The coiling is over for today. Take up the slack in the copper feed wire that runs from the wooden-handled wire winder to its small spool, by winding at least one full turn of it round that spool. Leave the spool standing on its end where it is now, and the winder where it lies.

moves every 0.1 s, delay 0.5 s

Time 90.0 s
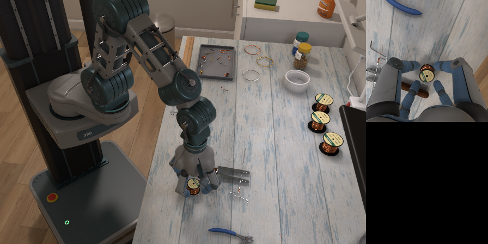C544 R507710403500600500416500554054t500464657i536500657m500537657r463500657e464600439

R503484499501492499500
R509481498502481497500
R517483497505471495500i504500500
R524488495507465492500
R529492494508462489500
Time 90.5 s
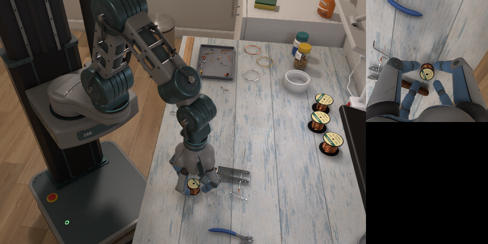C544 R507709403500600500416500554053t500464657i536500657m500536657r463500657e463599440

R532496494507461486500
R533499493506461484500
R533501492506463483500
R532503493505466483500
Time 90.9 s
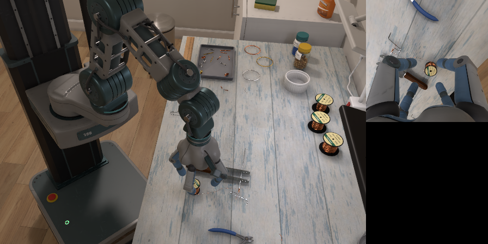C544 R512701403504600504405502530073t500454657i546500657m500546658r454500657e461599438

R531506494503469482500
R528508495503473482500
R521513496502479485500
R513518499501485489500
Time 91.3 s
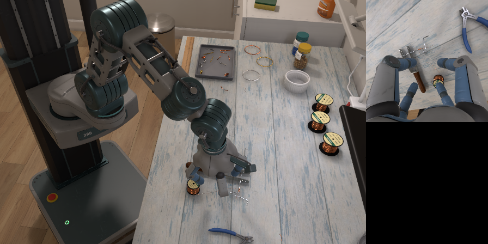C544 R525699401514597519405519475073t500454657i546500657m500546658r454500657e465603426

R507518502501492494500
R503515503
R502510504500500499500
R501505507
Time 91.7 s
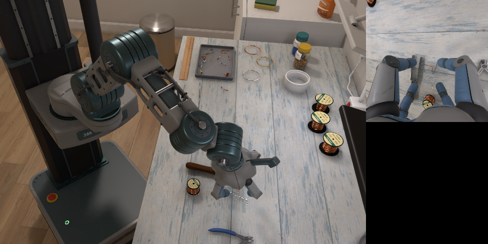C544 R538701399524591534433541438073t500454657i546500657m500546658r454500657e471614412

R502502508
R502500509
R503500509
R503500508
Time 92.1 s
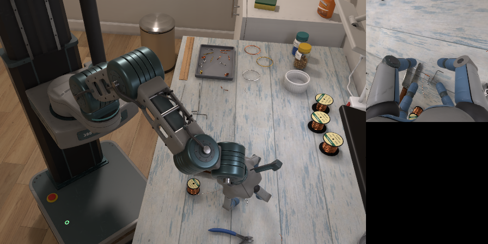C544 R542708399528588539447548430073t500454657i546500657m500546658r454500657e474620408

R503500507
R502500508
Rm500501500
R501500502
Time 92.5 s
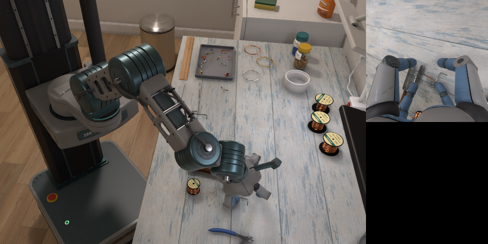C544 R543709403528588539448548430073t500454657i546500657m500546657r454500657e475619410

hold
hold
R501500503
R502500506
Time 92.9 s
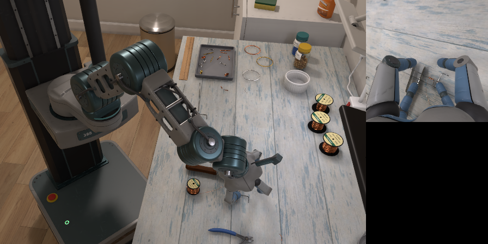C544 R544709406528588539448548430073t500454657i546500657m500546657r454500657e475617412

R503500508
R502501507
R501501504m500501501
hold
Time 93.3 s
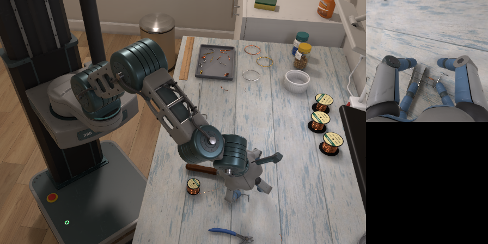C544 R544709406528588539448548430073t500454657i546500657m500546657r454500657e475617412

hold
hold
hold
R500496500m500502500
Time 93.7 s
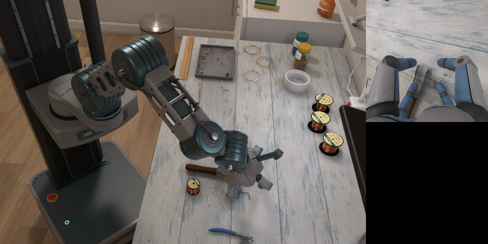C544 R545709409528588538448548429073t500454657i546500657m500546657r454500657e476617414

R500489499500500500500
R500479499498500501500
R498472500495500504500m500499500
R494467503491500507500m500499500
R490466505487500510500
R484467507486500511500
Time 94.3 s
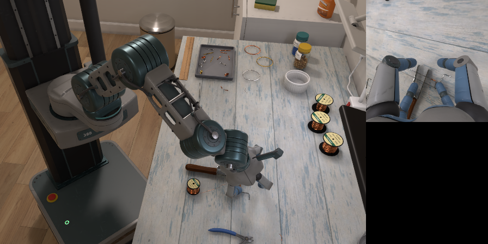C544 R545709409528588538448548429073t500454657i546500657m500546658r454500657e476616414

R481470508486500512500
R481475507486500512500
R484480507487500511500
R488487506489500509500
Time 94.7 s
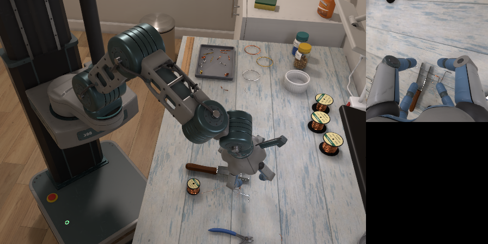C544 R544698409524592532445540426074t500454657i546500657m500547658r454500657e473611420

R492492504492500506500
R496497502495500504500
hold
R500500500
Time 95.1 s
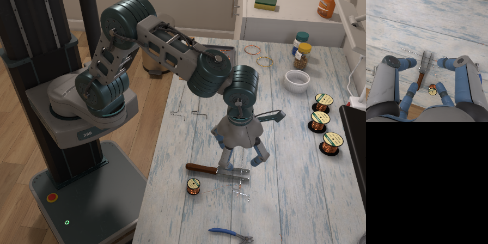C544 R536685411509599512441515421074t500454657i546500657m500546658r454500657e469602434

hold
hold
hold
hold
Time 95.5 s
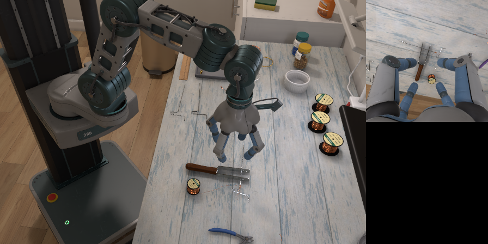C544 R532681413501600501440501420074t500454657i546500657m500546658r454500657e468600441

hold
hold
hold
hold
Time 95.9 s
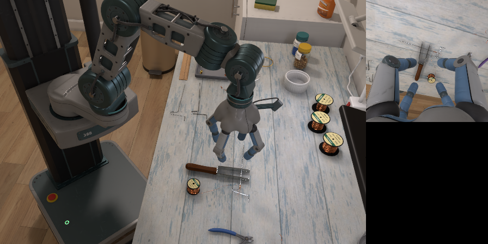C544 R532681413500600500440500420074t500454657i546500657m500546658r454500657e468600442

hold
hold
hold
hold
